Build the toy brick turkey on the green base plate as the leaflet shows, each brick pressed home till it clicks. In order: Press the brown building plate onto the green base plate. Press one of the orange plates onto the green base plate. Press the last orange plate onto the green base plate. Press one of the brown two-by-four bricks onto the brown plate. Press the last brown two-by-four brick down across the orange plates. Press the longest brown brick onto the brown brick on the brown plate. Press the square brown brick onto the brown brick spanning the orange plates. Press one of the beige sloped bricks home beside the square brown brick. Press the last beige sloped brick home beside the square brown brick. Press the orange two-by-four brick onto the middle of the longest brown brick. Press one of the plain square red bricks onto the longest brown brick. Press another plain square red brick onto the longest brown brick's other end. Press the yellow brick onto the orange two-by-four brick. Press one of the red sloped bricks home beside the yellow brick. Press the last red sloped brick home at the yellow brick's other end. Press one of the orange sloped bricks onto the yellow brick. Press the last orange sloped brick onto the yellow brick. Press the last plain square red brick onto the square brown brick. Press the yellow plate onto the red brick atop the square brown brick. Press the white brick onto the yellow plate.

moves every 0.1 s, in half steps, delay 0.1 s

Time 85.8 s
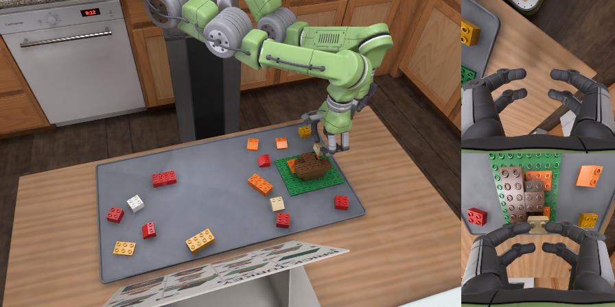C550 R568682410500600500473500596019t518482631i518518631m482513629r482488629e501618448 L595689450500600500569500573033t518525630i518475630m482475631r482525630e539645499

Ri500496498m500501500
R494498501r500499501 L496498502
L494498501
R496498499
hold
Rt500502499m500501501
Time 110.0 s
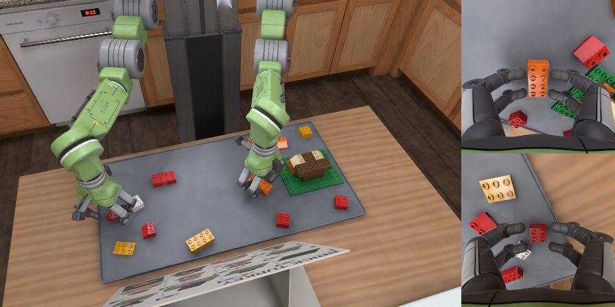C550 R427694363500600500403500524035t518475631i518525631m482525631r482475631e435632440 L523698389500600500569500573033t518525630i518475630m482475631r482525630e531648465

L500500503t500495501i500504501m500505500r500496501
hold
L500500503t500496500i500505500m500505500r500495500
Lt500500499i500502499m500502499r500498499
Lt500499498i500505498m500504498r500496498
Lt500497499i500505498m500505498r500495498
Lt500497499i500505498m500506498
Lt500496499i500506498r500494498
L500494503t500496498i500507497m500507497r500493497
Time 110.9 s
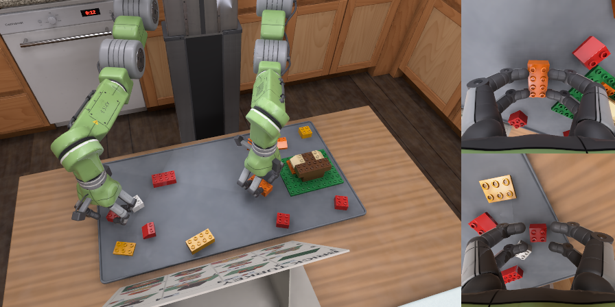C550 R427694363500600500403500524035t518475631i518525631m482525631r482475631e435632440 L523698389500600500569500573025t518521630i518479630m482479630r482521630e531648465

L502484501t500495498i500508497m500508497r500492497
L506464502500496500500t500495497i500509496m500509496r500491496
L514446505500490500500t500494497m500510496r500490496
L539430512500468500500i500510495m500511495r500489495
L571428519500444500500t500493497i500511495
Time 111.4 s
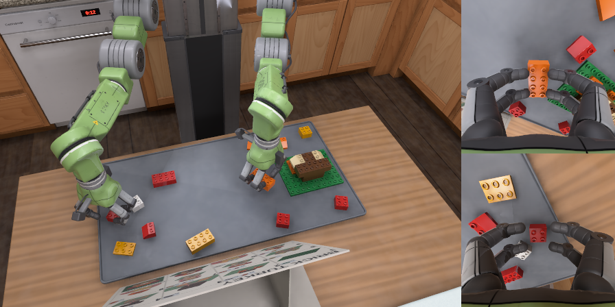C550 R427694363500600500403500524035t518475631i518525631m482525631r482475631e435632440 L524690389500600500565500576025t518521631i518479630m482479630r482521631e532646464

L599446525500422500500t500493496m500512494r500488494
L612470528500410500500
L614490529503408500500
L606500526503414500500t500493497m500511495r500489495
L580504521501434498500i500510496
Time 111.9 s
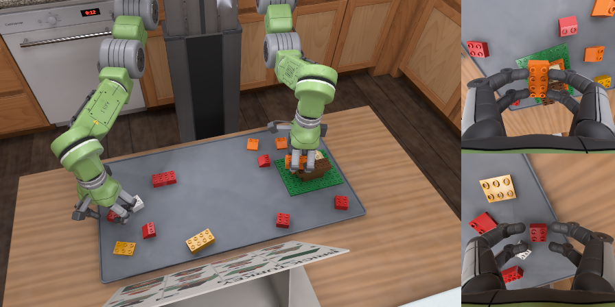C550 R427694363500600500403500524035t518475631i518525631m482525631r482475631e435632440 L549681395499600500499500600025t518521631i518479630m482479630r482521631e539644467

L552504515501456498500
L526502509501478498500t500494497
L509500504m500510495
hold
hold
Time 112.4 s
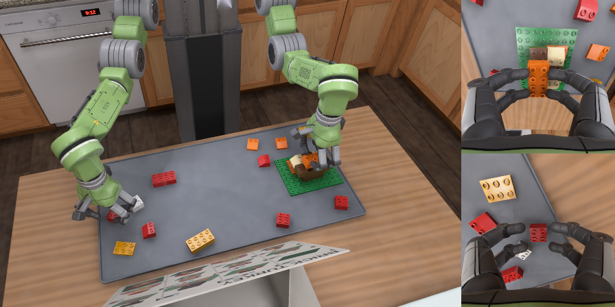C550 R427694363500600500403500524035t518475631i518525631m482525631r482475631e435632440 L559682398500600500472500596025t518521631i518479631m482479630r482521631e543646468

L499506502
L499514502
L500516503i500509496r500490495
L500512503e502502501
Le502498501
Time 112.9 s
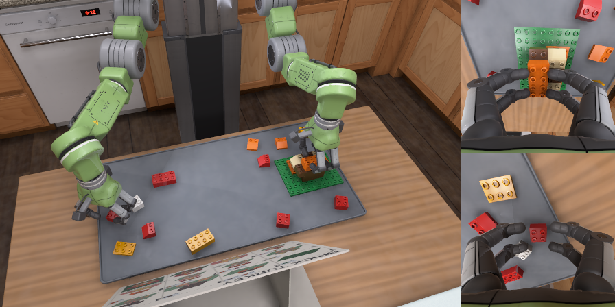C550 R427694363500600500403500524035t518475631i518525631m482525631r482475631e435632440 L559684398500600501472500596025t518521631i518479631m482479630r482521631e543647468

hold
hold
hold
R502506501 L500516503
R502514501 L500530503
R500518500 L499538504i500510496m500511495r500489495
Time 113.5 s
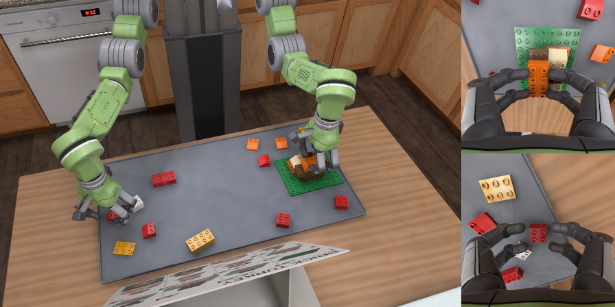C550 R427695364500600500403500524035t518475631i518525631m482525631r482475631e435632440 L559685397500600500472500596026t518521630i518480630m482480630r482521630e543647469

R501516498 L499544504t500491496i500514493m500514494r500485494
R502512497 L499540504t500489496i500516493m500517493r500483493
R502508497 L499536504t500487496i500519492m500519492r500480492
L499520504t500485495i500521490m500521490r500478491
L499502504i500522489m500522489r500477490
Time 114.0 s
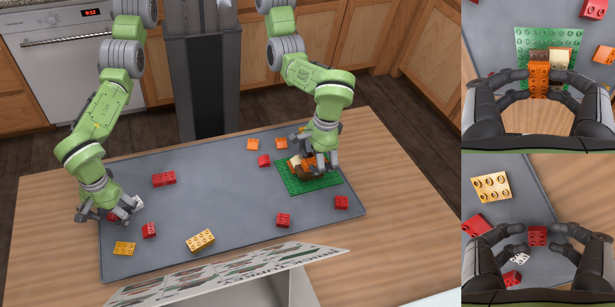C550 R427698364500600500403500524035t518475631i518525631m482525631r482475631e435633440 L559686397500600498472502596026t518522628i518479629m482479629r482522628e543648469

L499500504t500485494i500522489m500522489
Li500521489m500521489r500478489
Lt500487494i500519490m500519490r500480490
Lt500488494i500518491m500518491r500481491
Lt500489495i500517492m500517492r500483492
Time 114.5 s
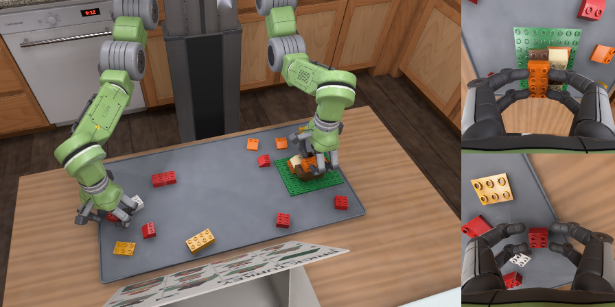C550 R427698363500600500403500524035t518475631i518525631m482525631r482475631e435633440 L559686397500600500472500596026t518521630i518479630m482479630r482521630e543648469

Lt500490495i500516492m500516492r500484492
R502500501t500507500i500495500m500495500r500505500 Lt500495498i500508497m500508497r500491497
R502502501 Lt500500499i500501500m500501500r500499500
Rt500505500i500495500m500495500r500505500 Lt500501500i500499500m500499500r500501500
Rt500500499i500497498m500497498r500503498 Lt500502500i500498500m500498500r500502500
Rt500500498i500496497m500495497r500505497 Lt500503500i500497500m500497500r500503500
Rt500501499i500496498m500494498 Lt500504500i500497500m500497500r500503500
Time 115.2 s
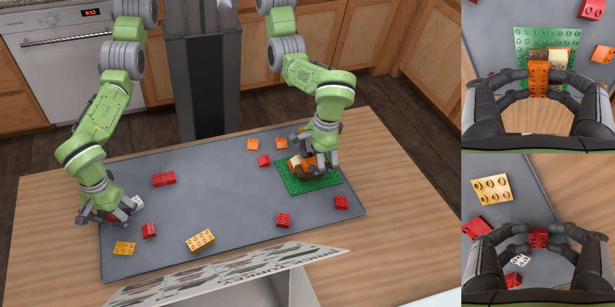C550 R427698363500600500403500524023t518481630i518520630m482521631r482479631e435633440 L559686397500600500472500596027t518522630i518479630m482479630r482522630e543648469

Rt500502499i500496499m500494498r500506498 L500502503t500508501i500491500m500491500r500508500
R499500502t500502500m500493498
Rt500502499i500497499m500492497r500507497 Li500494501m500494501
Rt500502499i500497499m500491496r500508496 Lt500501500
Rt500498501i500504502m500498500r500502500
